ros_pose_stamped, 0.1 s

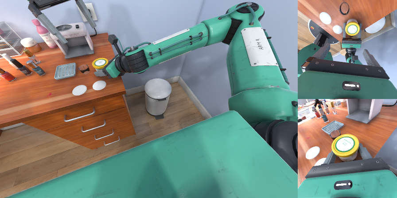R 573 41 767, 60 68 -42, 75 -66 0, 71. L 560 61 935, -27 -28 -92, 64 -76 4, 110. Camera 122 -25 1087, 54 -20 -82, -35 -94 0
right_pose: {position: {x: 0.5726, y: 0.0414, z: 0.7673}, orientation: {x: -0.769, y: -0.347, z: -0.489, w: 0.223}}
right_gripper: {position: 0.0706}
left_pose: {position: {x: 0.5598, y: 0.0610, z: 0.9350}, orientation: {x: 0.922, y: 0.331, z: -0.178, w: 0.088}}
left_gripper: {position: 0.1100}

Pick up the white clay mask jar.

right_pose: {position: {x: 0.5742, y: 0.0438, z: 0.7665}, orientation: {x: -0.769, y: -0.347, z: -0.488, w: 0.224}}
right_gripper: {position: 0.0520}
left_pose: {position: {x: 0.5598, y: 0.0609, z: 0.9349}, orientation: {x: 0.922, y: 0.332, z: -0.178, w: 0.088}}
